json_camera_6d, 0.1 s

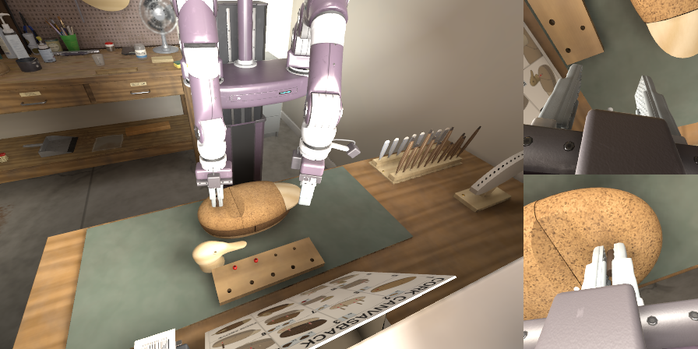R -131 78 709, -2 84 54, -99 5 -12, 9. L 113 42 622, -3 75 66, 17 -64 75, 59. Base. Camera 644, 4 -76 -65
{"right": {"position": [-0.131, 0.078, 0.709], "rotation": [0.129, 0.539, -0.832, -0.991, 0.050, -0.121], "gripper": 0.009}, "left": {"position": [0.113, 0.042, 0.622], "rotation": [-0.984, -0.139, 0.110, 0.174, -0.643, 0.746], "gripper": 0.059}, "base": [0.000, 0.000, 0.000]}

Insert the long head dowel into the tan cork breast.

{"right": {"position": [-0.131, 0.079, 0.709], "rotation": [0.129, 0.540, -0.832, -0.991, 0.051, -0.120], "gripper": 0.023}, "left": {"position": [0.113, 0.042, 0.622], "rotation": [-0.984, -0.139, 0.110, 0.174, -0.643, 0.746], "gripper": 0.059}, "base": [0.000, 0.000, 0.000]}
